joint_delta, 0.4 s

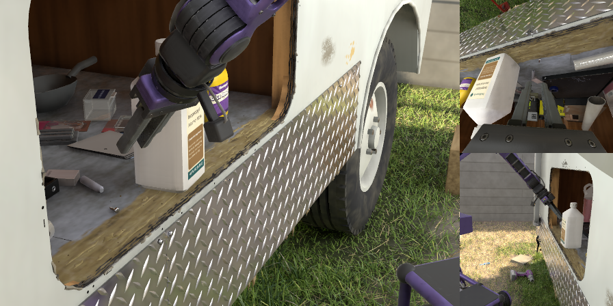R joints -92 50 -21 89 -48 28 100, 293 601 120, 63 25 -74, -37 93 0, 20. Torso joints 57. Camera -585 794 461, 87 -32 -37, -35 -94 0

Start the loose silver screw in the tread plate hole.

R398675348455439432710500
